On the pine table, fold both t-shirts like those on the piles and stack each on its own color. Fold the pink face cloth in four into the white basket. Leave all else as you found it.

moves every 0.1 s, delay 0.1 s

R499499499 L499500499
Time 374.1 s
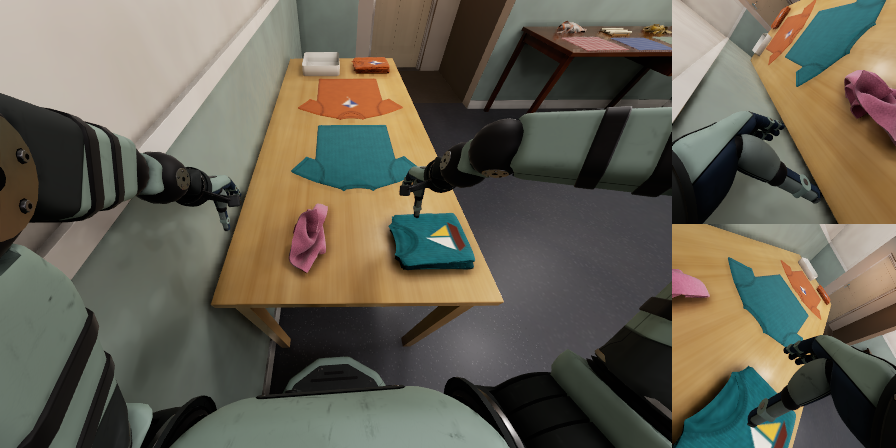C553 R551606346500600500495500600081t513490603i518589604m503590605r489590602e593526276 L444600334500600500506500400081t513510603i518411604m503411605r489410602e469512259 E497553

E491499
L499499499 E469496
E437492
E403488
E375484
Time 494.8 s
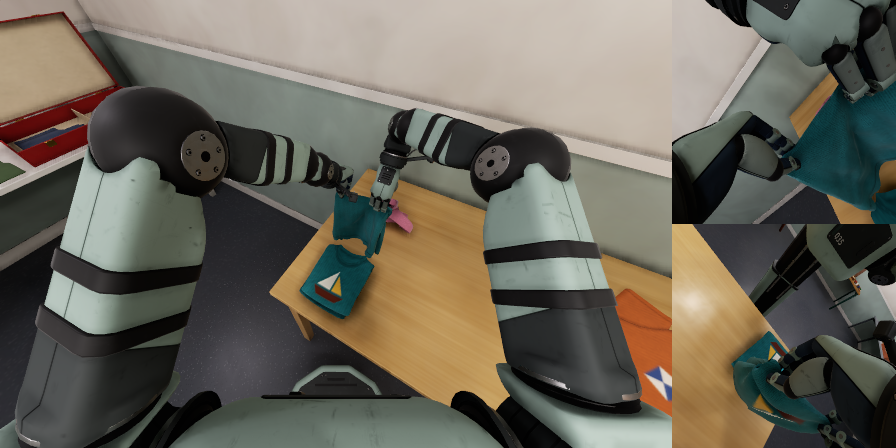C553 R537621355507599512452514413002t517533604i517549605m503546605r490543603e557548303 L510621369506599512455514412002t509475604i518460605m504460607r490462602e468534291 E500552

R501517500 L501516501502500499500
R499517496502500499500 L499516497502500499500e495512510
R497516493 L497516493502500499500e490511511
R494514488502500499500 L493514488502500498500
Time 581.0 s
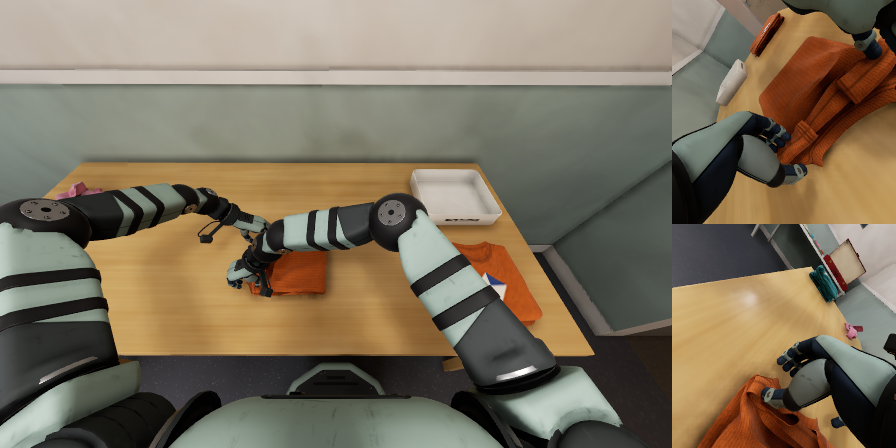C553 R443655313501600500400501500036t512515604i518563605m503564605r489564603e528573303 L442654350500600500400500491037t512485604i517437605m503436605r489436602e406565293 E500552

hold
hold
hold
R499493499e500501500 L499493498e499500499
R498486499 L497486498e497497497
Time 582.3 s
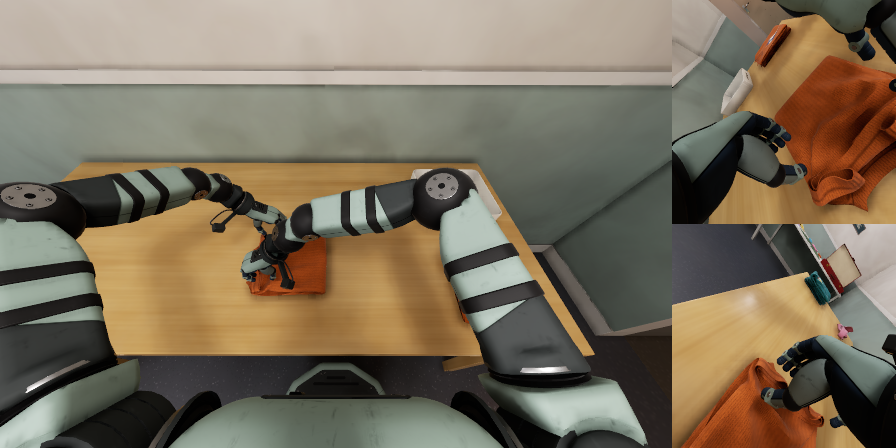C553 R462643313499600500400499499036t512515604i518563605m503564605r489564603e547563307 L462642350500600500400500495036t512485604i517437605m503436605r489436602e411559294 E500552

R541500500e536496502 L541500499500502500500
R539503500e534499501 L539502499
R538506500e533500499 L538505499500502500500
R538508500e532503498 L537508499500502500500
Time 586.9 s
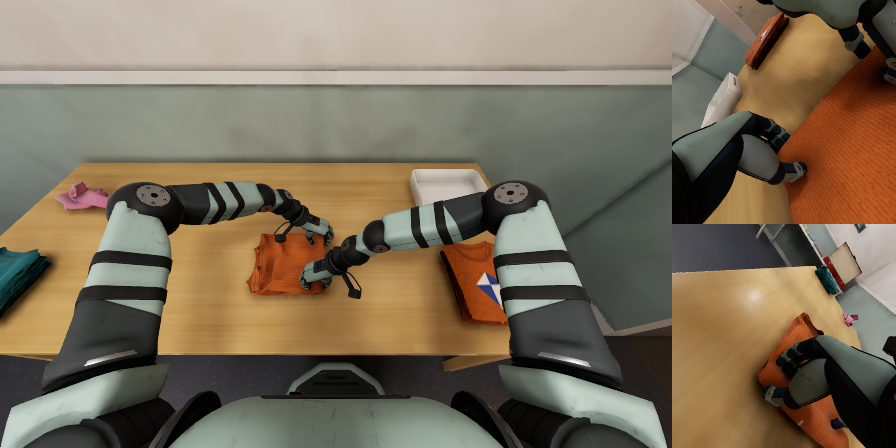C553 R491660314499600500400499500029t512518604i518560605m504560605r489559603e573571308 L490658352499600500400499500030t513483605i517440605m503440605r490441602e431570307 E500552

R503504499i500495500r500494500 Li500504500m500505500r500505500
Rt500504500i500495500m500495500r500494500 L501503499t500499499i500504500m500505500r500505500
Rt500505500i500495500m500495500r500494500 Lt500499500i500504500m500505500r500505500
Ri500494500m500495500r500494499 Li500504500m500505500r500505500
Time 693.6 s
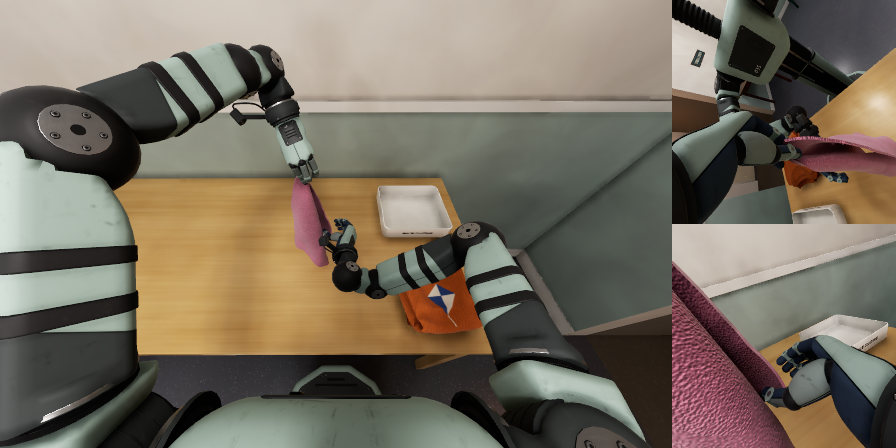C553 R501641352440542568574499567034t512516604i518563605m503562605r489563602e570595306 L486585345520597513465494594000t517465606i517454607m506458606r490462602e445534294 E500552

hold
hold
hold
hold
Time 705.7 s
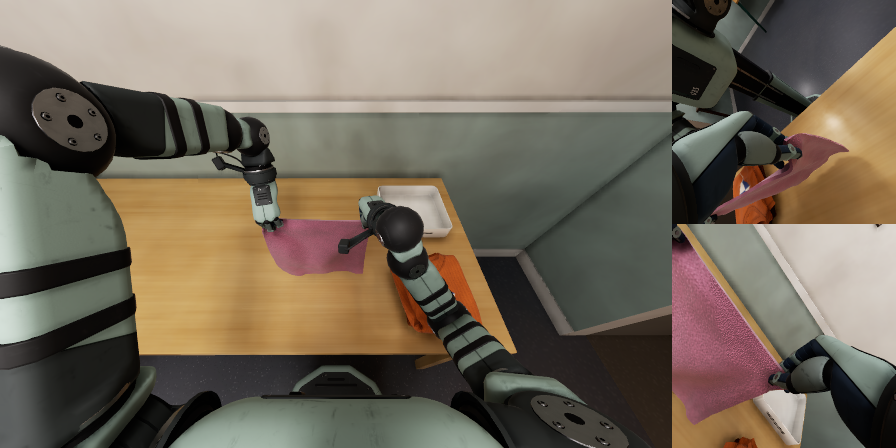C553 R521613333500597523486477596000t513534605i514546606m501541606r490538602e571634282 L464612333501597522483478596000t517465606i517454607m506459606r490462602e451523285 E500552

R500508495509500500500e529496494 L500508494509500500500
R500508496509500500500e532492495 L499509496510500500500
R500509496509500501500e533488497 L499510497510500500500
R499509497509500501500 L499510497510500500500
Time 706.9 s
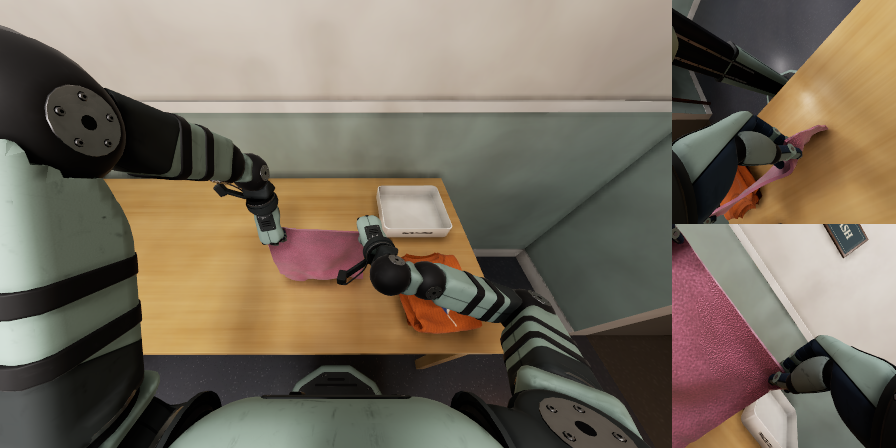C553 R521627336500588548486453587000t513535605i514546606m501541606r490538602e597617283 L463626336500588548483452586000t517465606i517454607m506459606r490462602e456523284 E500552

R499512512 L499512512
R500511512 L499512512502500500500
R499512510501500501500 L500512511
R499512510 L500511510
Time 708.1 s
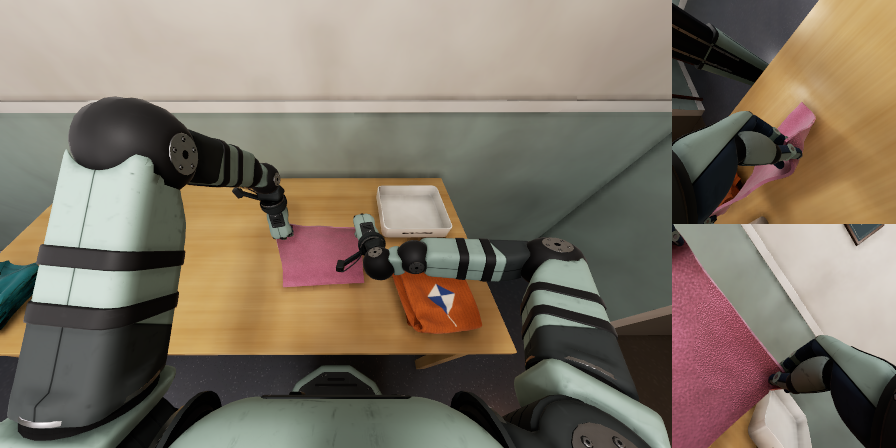C553 R521641350500587550487451586000t513535605i514546606m501541606r490538602e595589297 L463640351500587550483451585000t517465606i517454607m506459606r490462602e457539297 E500552

R500511510e491491507 L500511510
R500511510e491494506 L500511510
R500511510e491497505 L500511510
R499511509e492498505 L499511510
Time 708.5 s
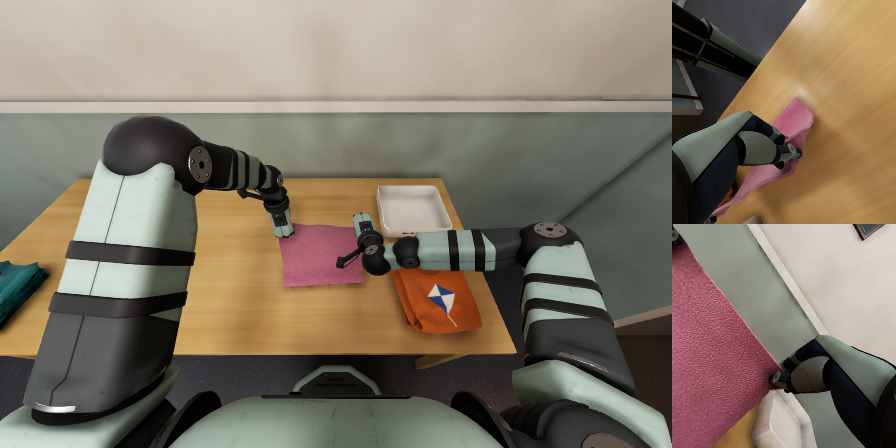C553 R521646355500587550487451586000t513535605i514546606m501541606r490538602e592586300 L463645355500587550483451585000t517465606i517454607m506459606r490462602e457545301 E500552

R500511510e491501504 L499511510
R499511510 L500511509
R500511510 L500511509
R500510509 L500510509
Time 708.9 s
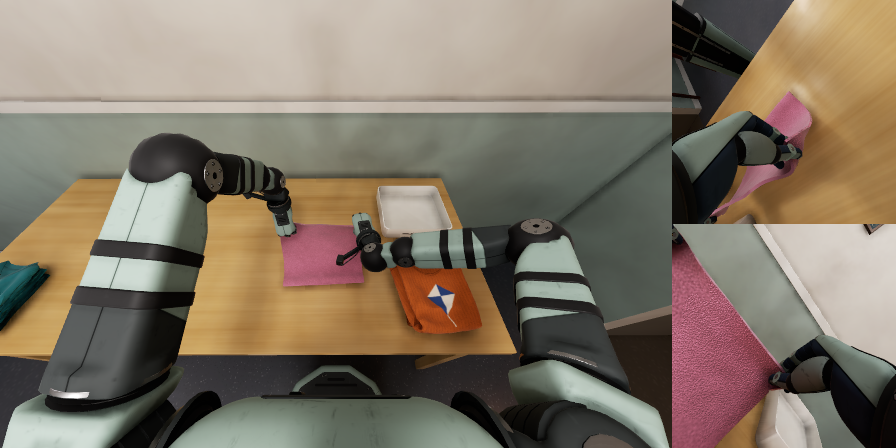C553 R521651360500587549487451586000t513535605i514546606m501541606r490538602e588587301 L463650360500587550483451585000t517465606i517454607m506459606r490462602e456551304 E500552

R500509508 L500509508
R500507506 L500507506
R500504504 L500504504501499499500
L499502501
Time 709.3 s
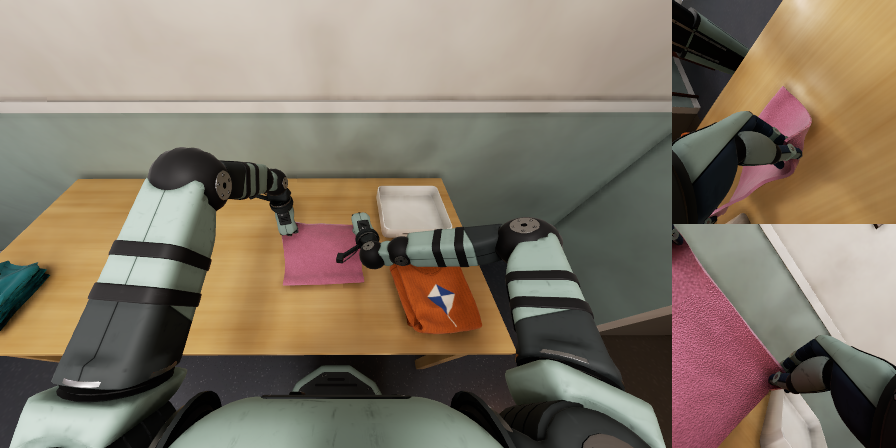C553 R521655363500587550487451586000t513535605i514546606m501541606r490538602e586587302 L463654363500586550483450585000t517465606i517454607m506459606r490462602e456556305 E500552

hold
hold
R500499499
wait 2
R499499499
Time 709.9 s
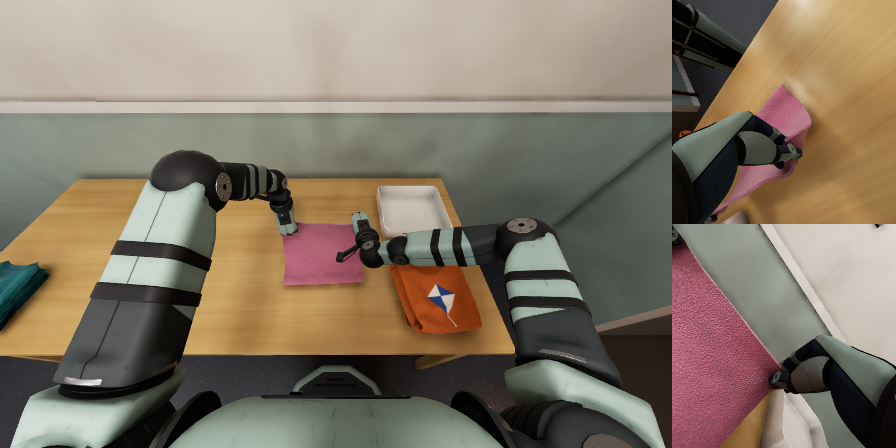C553 R521655364500587550487451586000t513535605i514546606m501541606r490538602e586587302 L463655364500586551482450585000t517465606i517454607m506459606r490462602e456556306 E500552

R499498499
hold
hold
hold
R500501498 L500501498
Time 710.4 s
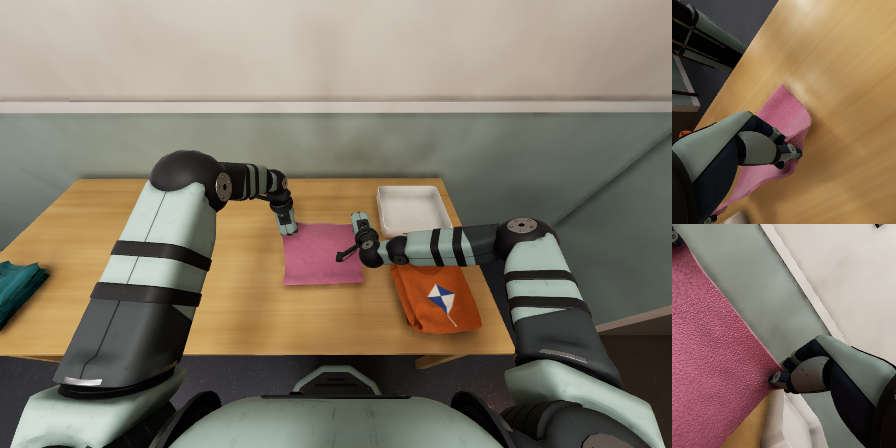C553 R521655364500587550487451586000t513535605i514546606m501541606r490538602e586587302 L463655364500586551482450585000t517465606i517454607m506459606r490462602e456556306 E500552

R501504498 L500504498
R501508497501500500500 L500507496
R500511495 L500510495500501500500
R500512494 L501512493
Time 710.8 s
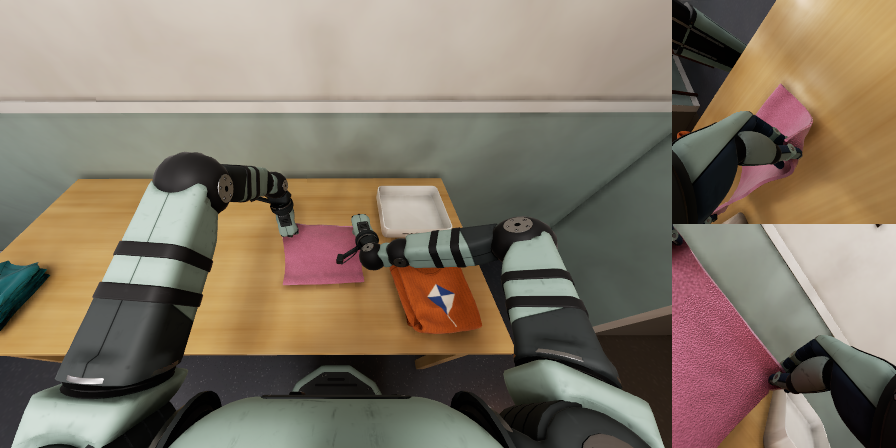C553 R521659362500587550487450586000t513535605i514546606m501541606r490538602e584587303 L463658362501586551483450585000t517465606i517454607m506459606r490462602e456558306 E500552

R501513493501500500500 L501512493
R501513493502499499500 L500511493501500501500
R500512492 L500512492
R500511491501500500500 L500511490501500500500
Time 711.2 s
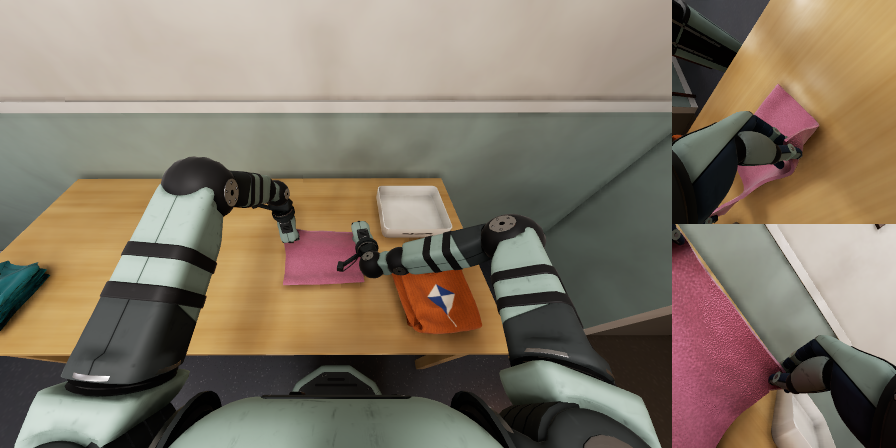C553 R521664360500586552485449585000t513535605i514546606m501541606r490538602e580587305 L464663360500586551483450585000t517465606i517454607m506459606r490462602e457560307 E500552

R501511490 L500511489
R500511489502500500500 L500510488502500500500
R500511489 L500510487
R500510489 L500509487
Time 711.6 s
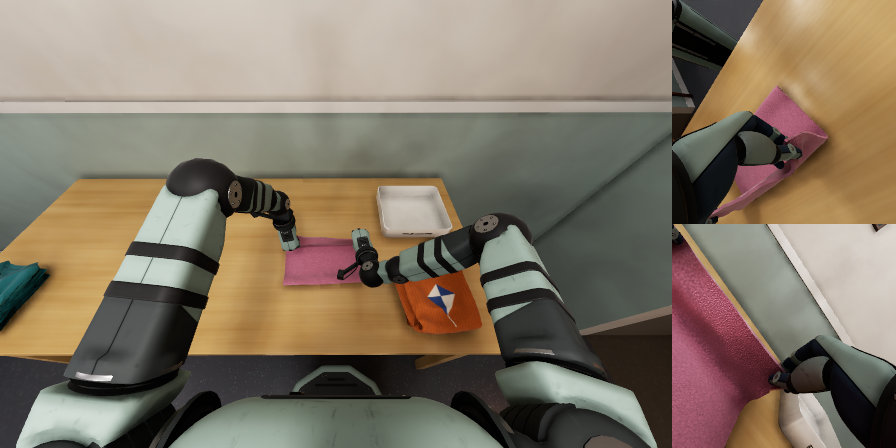C553 R521669356500585553486447584000t513535605i514546606m501541606r490538602e575588306 L464668355500585553483448584000t517465606i517454607m506459606r490462602e458560306 E500552

R500509488501500500500 L500510487501500500500
R500509488 L500509487
R500509488502500500500 L500508487502500500500
R501509488 L500508486
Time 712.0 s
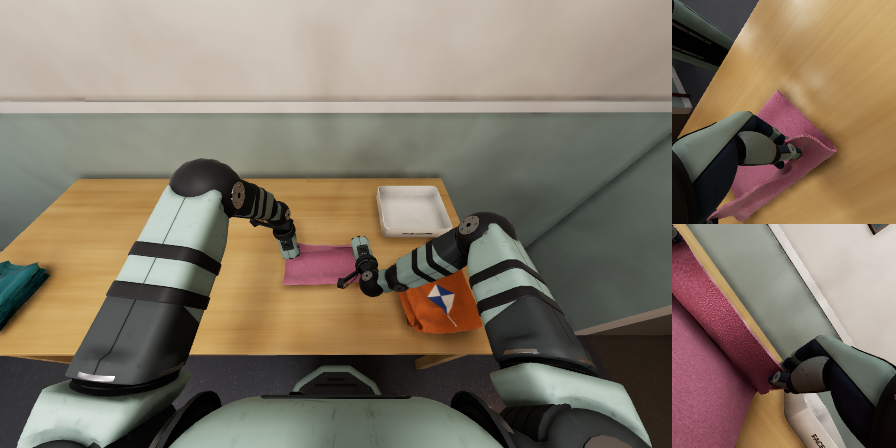C553 R521673352500584555486446583000t513535605i514546606m501541606r490538602e569589307 L464671351500584554483447583000t517465606i517454607m506459606r490462602e459560306 E500552

R501508487 L500508486
R501508487501501500500 L500508486501500500500
R501508487 L500507485
R501508487502500500500 L499507485502500500500
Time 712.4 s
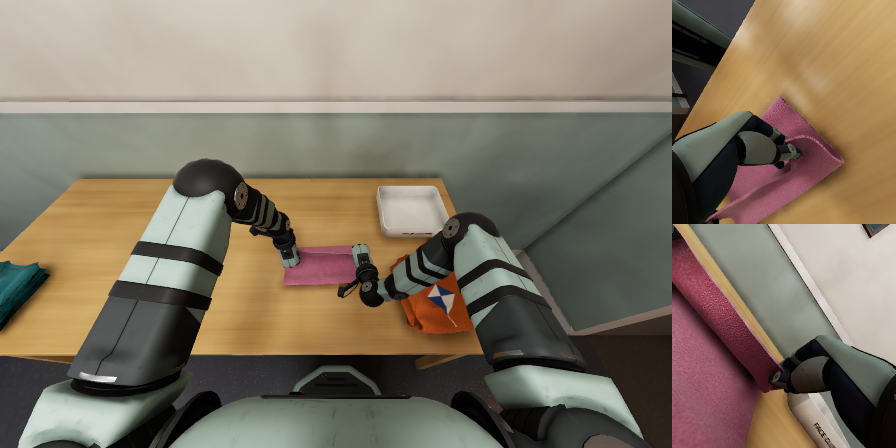C553 R522676348500583556486445582000t513535605i514546606m501541606r490538602e564590308 L464675346500583555483446582000t517465606i517454607m506459606r490462602e460560306 E500552

R501507486 L499507486
R500507487 L499507486
R500507487 L500507486501500500500
R501508486501500500500 L500507485
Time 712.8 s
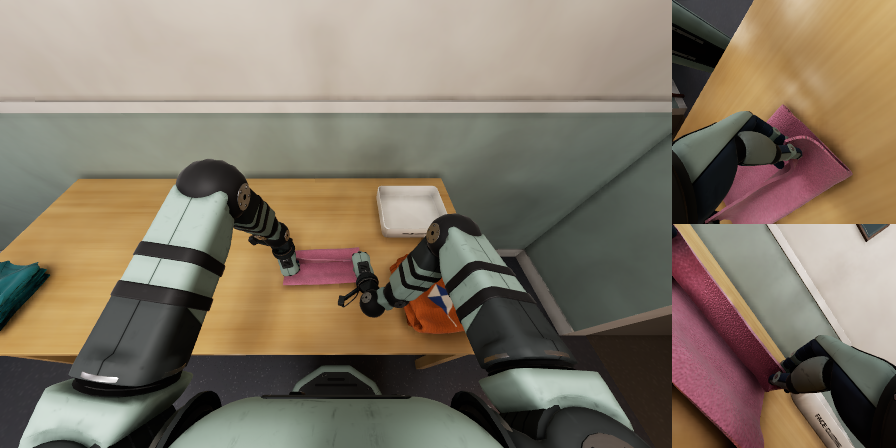C553 R522679343500582557486444581000t513535605i514546606m501541606r490538602e557592308 L464678341500582557483444581000t517465606i517454607m506459606r490462602e461560306 E500552

R501507486 L500507486
R500506487 L500506487
R500506488 L500505488
R500504490 L500504490
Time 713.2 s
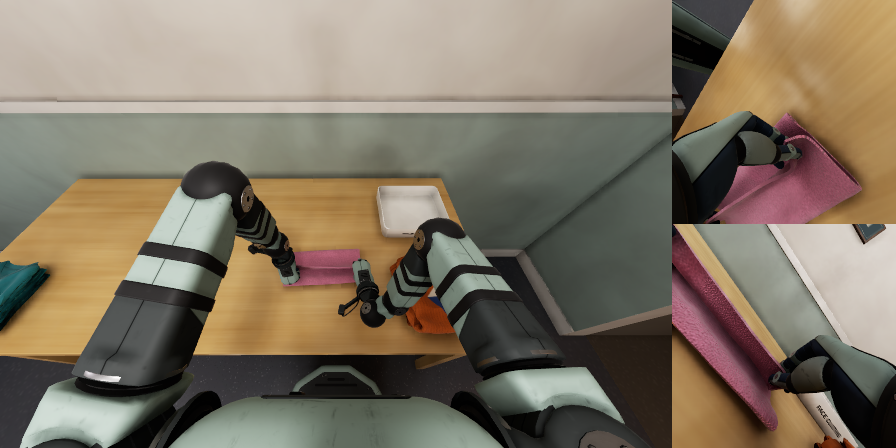C553 R522682337500582558486443581000t513535605i514546606m501541606r490538602e552594307 L464681335500582557483444581000t517465606i517454607m506459606r490462602e462561306 E500552

R501503493 L500503493
hold
R500500498
hold
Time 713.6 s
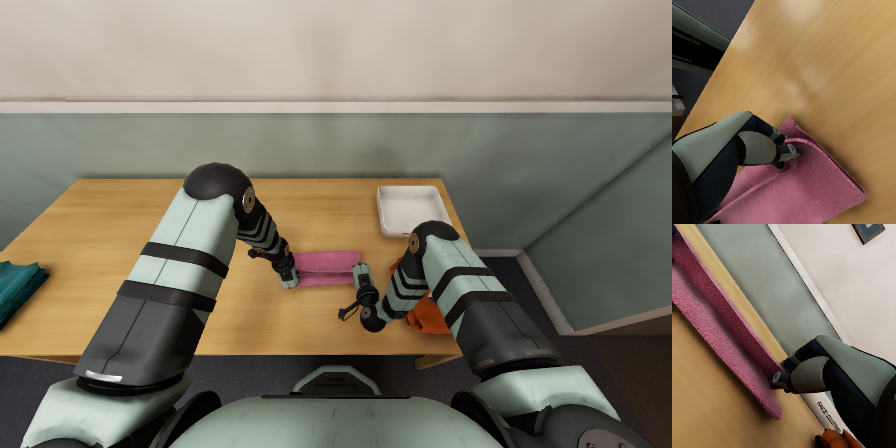C553 R522683336500582558486443581000t513535605i514546606m501541606r490538602e550595307 L464682334500582557483444581000t517465606i517454607m506459606r490462602e462562306 E500552

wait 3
Re506496501
hold
Re507495501
hold
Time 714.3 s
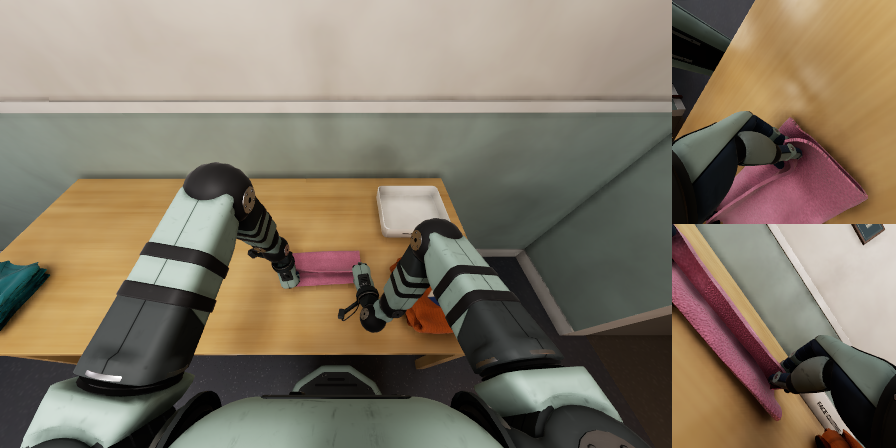C553 R522683336500582558486443581000t513535605i514546606m501541606r490538602e552593307 L464682334500582557483444581000t517465606i517454607m506459606r490462602e462562306 E500552

R501499499
hold
Re506500499
hold
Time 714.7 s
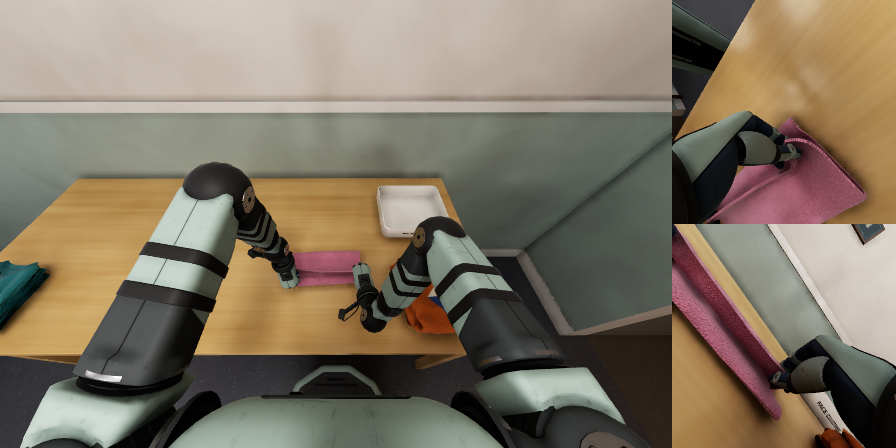C553 R522683336499582558486443581000t513535605i514546606m501541606r490538602e552593308 L464682334500582557483444581000t517465606i517454607m506459606r490462602e462562306 E500552

hold
Re503506499
hold
Rt502524489e500508498
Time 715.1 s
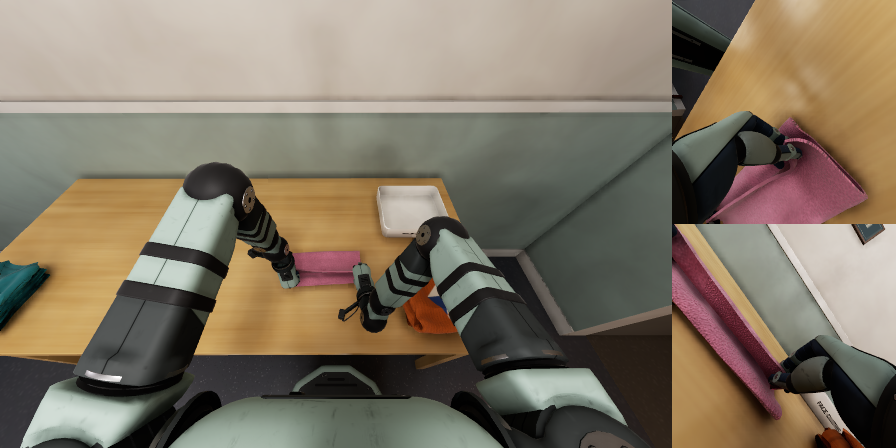C553 R522683336499582558486443581000t513535605i514546606m501541606r490538602e554594308 L464682334500582557483444581000t517465606i517454607m506459606r490462602e462561306 E500552

R500498500500501499500 L500498500
R500497502499501499500 L500496502
R501493506 L500493506499500500500
R501490509498500500500 L500490509498500500500
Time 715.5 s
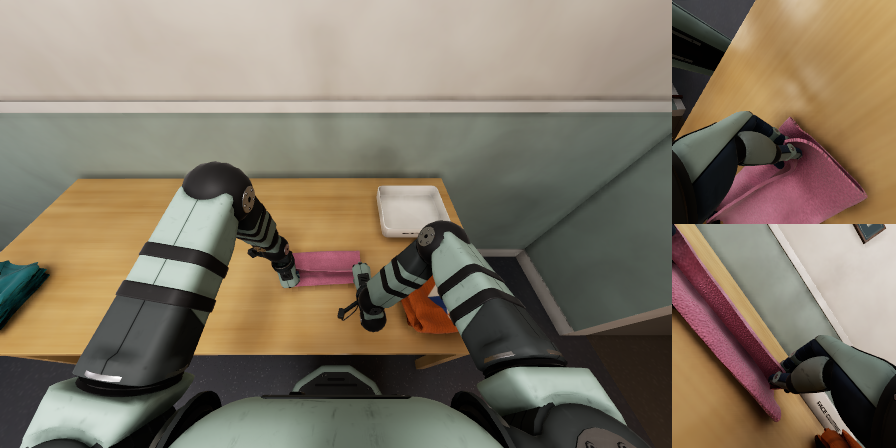C553 R522682337500582557486444582000t513535605i514546606m501541606r490538602e555594308 L464681335500582557483444581000t517465606i517454607m506459606r490462602e462561306 E500552

R500487510498500500500 L500488511498500500500
R500486510498500500500 L499486512498500500500
R500485510497500500500 L499485511498499500500
R500484509497500500500 L500484510498499500500
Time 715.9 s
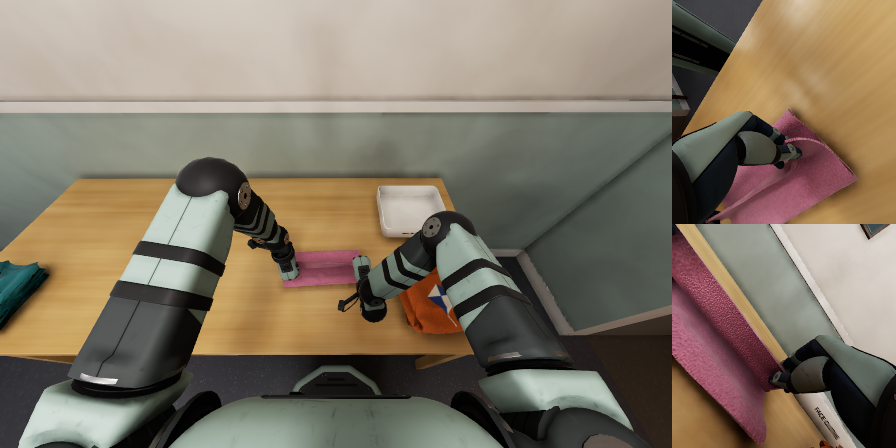C553 R522677341500584554486446583000t513535605i514546606m501541606r490538602e555586309 L464676340500584554483447583000t517465606i517454607m506459606r490462602e461558306 E500552

R500483507498500500500e498481502 L500484509497500501500
R500484505498500500500e498482502 L500484507497500501500
R500483505497500500500e501480500 L500483506498500500500
R500482504497500500500 L500483505498500500500
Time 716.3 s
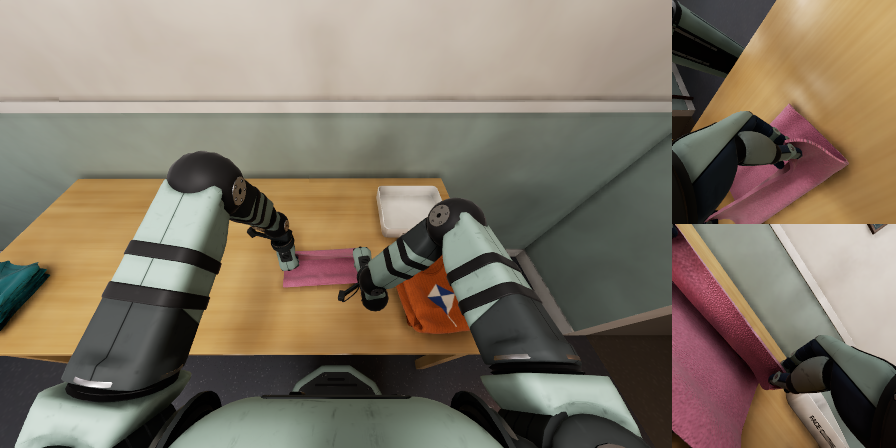C553 R522671345500586551486449585000t513535605i514546606m501541606r490538602e556579309 L464670343499586551483450585000t517465606i517454607m506459606r490462602e461555305 E500552

R500481503497500500500 L500482504497500500500
R500481502497500500500 L500481504497500500500
R500481502497500500500 L500481503497500500500
R500481502498500499500e502481497 L500481503497500500500
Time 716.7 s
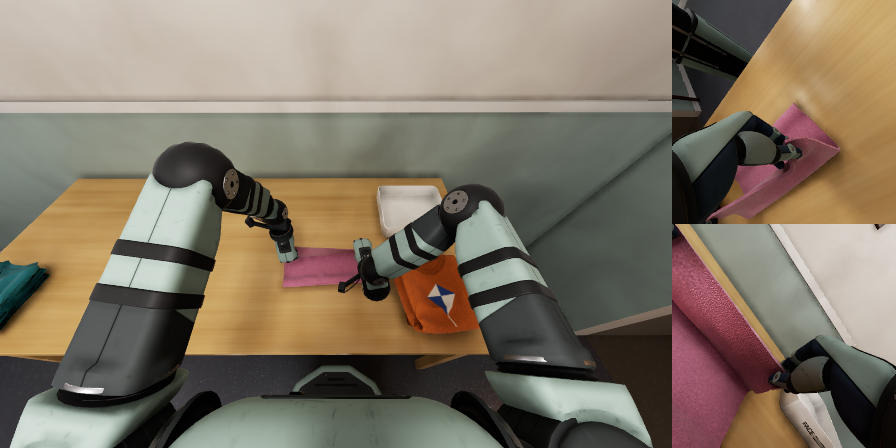C553 R522663346500588547486453587000t513535605i514546606m501541606r490538602e560571309 L464662345500588547483453587000t517465606i517454607m506459606r490462602e460551303 E500552

R500480501498500499500e500479496 L500481503
R499480501497500500500 L500480503498500500500
R500480501497500500500 L500480502497500500500
R500480501497500500500 L500480502497500500500
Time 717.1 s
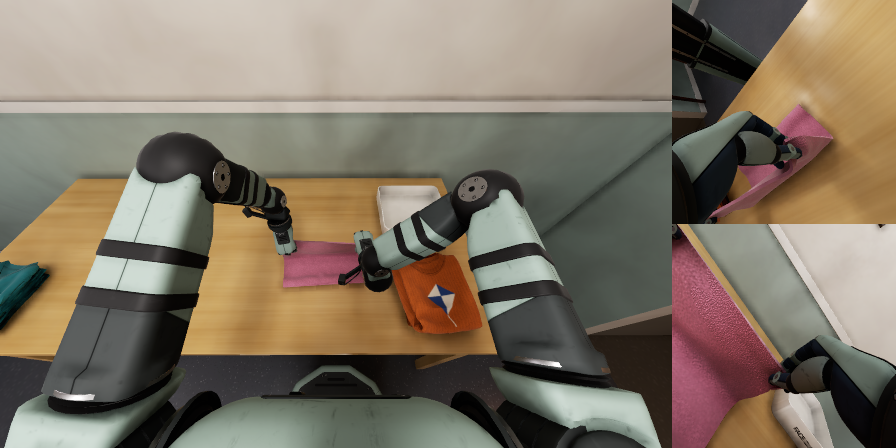C553 R522655348500590543486457589000t513535605i514546606m501541606r490538602e561563307 L464653347500590543483457589000t517465606i517454607m506459606r490462602e459547302 E500552

R500480501497500500500 L500481502497500500500
R499481501 L500481503
R499481501498500500500 L499481503498500500500
R500481501498500500500 L499482502498500500500
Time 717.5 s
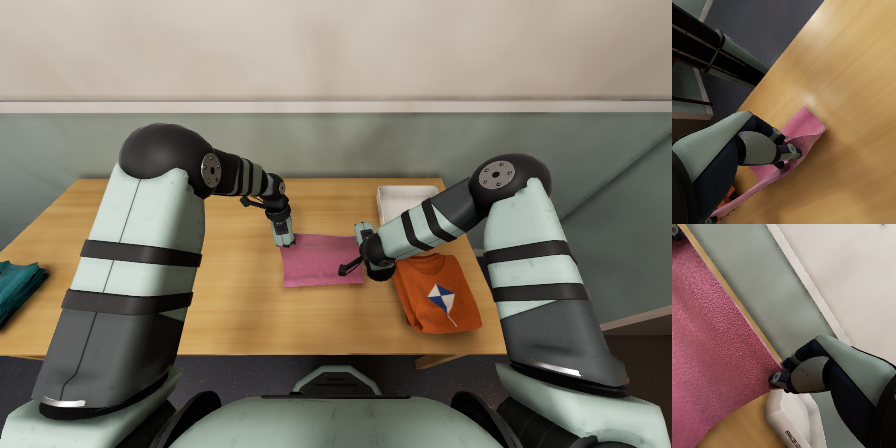C553 R522648348500591540486460591000t513535605i514546606m501541606r490538602e563555305 L464647348500591541483460590000t517465606i517454607m506459606r490462602e458544300 E500552

R500481501498500500500 L500481502498500500500
R500481500 L500481501
R500480500499500500500 L500481501498500500500
R500480501498500500500 L500481501
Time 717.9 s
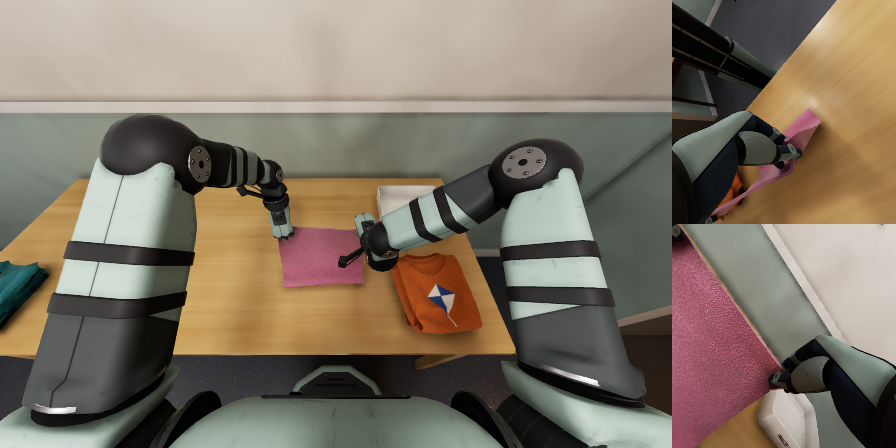C553 R522639349500593538486462592000t513535605i514546606m501541606r490538602e565549302 L464638349500593538483463591000t517465606i517454607m506459606r490462602e456541299 E500552

R500481501498500500500 L500481502498500500500
R500481500498500500500 L500481501
R500482500 L500482501498500500500
R500483500499500500500 L500483501
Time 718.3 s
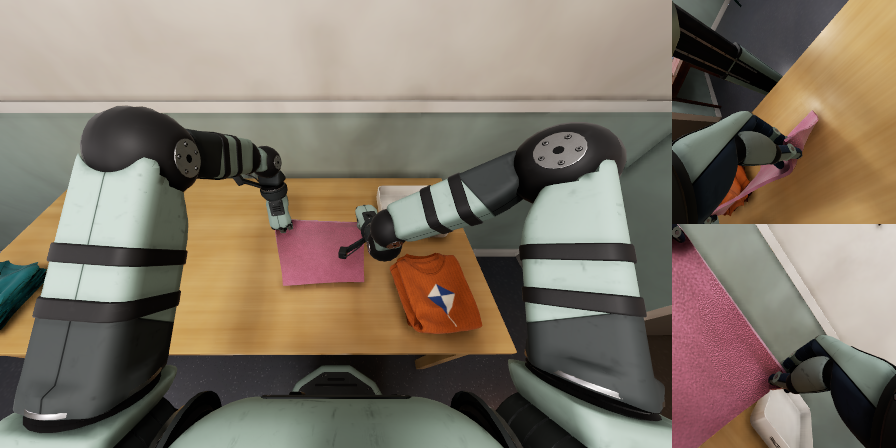C553 R522632350500594535486465593000t513535605i514546606m501541606r490538602e567542299 L464631350500593536483465592000t517465606i517454607m506459606r490462602e455538297 E500552

R500486500499500500500 L500486500
R500489500499500500500 L500490500
R500494499 L500494500499500500500
R500497499
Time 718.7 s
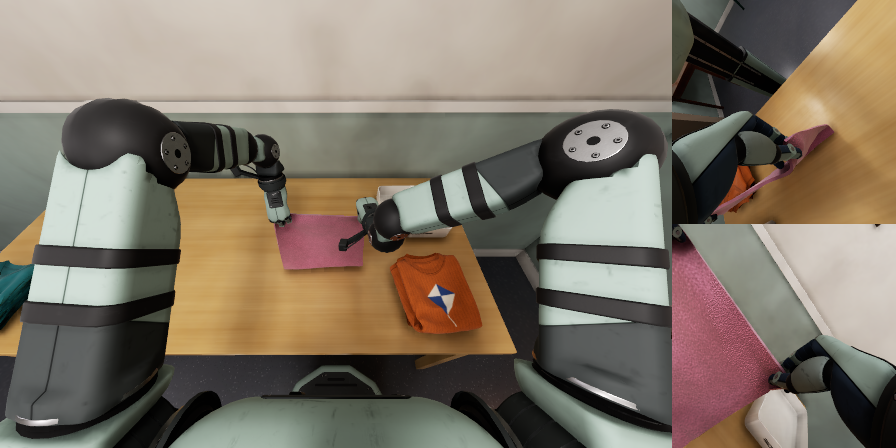C553 R522627351500594534486466593000t513535605i514546606m501541606r490538602e569539297 L464626351500594534483466593000t517465606i517454607m506459606r490462602e454537297 E500552

hold
hold
hold
hold
